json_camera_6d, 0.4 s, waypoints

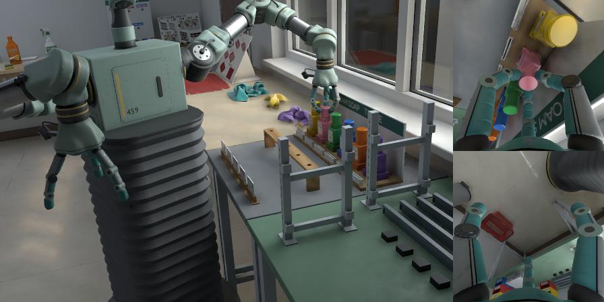R -276 77 906, 9 92 37, 82 -28 50, 142, tips 0 -82 147, 71 41 147, -71 41 147. L 359 -154 1623, 9 92 38, 30 -39 87, 26, tips 0 21 146, 19 -10 146, -17 -11 146. Base. Camera 620, -9 -92 -37
{"right": {"position": [-0.276, 0.077, 0.906], "rotation": [-0.562, -0.262, 0.785, 0.822, -0.281, 0.495], "gripper": 0.142, "thumb": [0.000, -0.082, 0.147], "index": [0.071, 0.041, 0.147], "middle": [-0.071, 0.041, 0.147]}, "left": {"position": [0.359, -0.154, 1.623], "rotation": [-0.948, -0.032, 0.316, 0.303, -0.387, 0.871], "gripper": 0.026, "thumb": [0.000, 0.021, 0.146], "index": [0.019, -0.010, 0.146], "middle": [-0.017, -0.011, 0.146]}, "base": [0.000, 0.000, 0.000]}

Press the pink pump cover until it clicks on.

{"right": {"position": [-0.277, 0.077, 0.905], "rotation": [-0.562, -0.261, 0.785, 0.822, -0.282, 0.495], "gripper": 0.142, "thumb": [0.000, -0.082, 0.147], "index": [0.071, 0.041, 0.147], "middle": [-0.071, 0.041, 0.147]}, "left": {"position": [0.359, -0.140, 1.629], "rotation": [-0.948, -0.032, 0.316, 0.303, -0.387, 0.871], "gripper": 0.011, "thumb": [0.000, -0.003, 0.133], "index": [-0.011, 0.006, 0.125], "middle": [0.013, 0.008, 0.124]}, "base": [0.000, 0.000, 0.000]}
